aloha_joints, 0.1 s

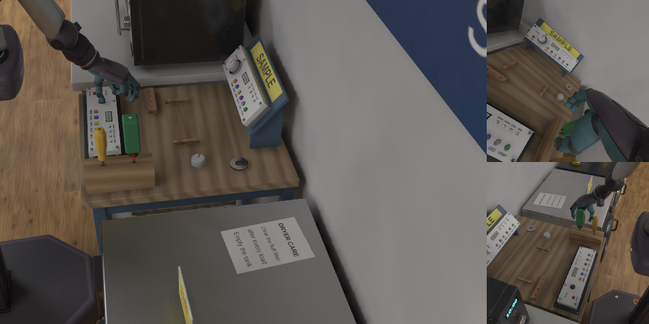R joints 65 26 40 140 -5 -15 -24, 388 -99 240, 1 1 -100, 100 -6 1, 62, tips 15 9 124, 24 85 125, 6 86 125, -10 40 66, -21 39 60. Torso joints 884. Base. Camera 297 -1507 1209, 24 72 -65, 96 -27 5
[1.132, 0.458, 0.701, 2.449, -0.087, -0.255, -0.423, 0.65, 0.015, 0.009, 0.124, 0.024, 0.085, 0.125, 0.006, 0.086, 0.125, -0.010, 0.040, 0.066, -0.021, 0.039, 0.060, 0.884, 0.000, 0.000, 0.000]

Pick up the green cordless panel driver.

[1.420, 0.422, 0.923, 2.355, -0.208, -0.039, -0.371, 0.65, 0.015, 0.008, 0.124, 0.024, 0.085, 0.125, 0.006, 0.086, 0.125, -0.011, 0.040, 0.066, -0.021, 0.039, 0.059, 0.884, 0.000, 0.000, 0.000]
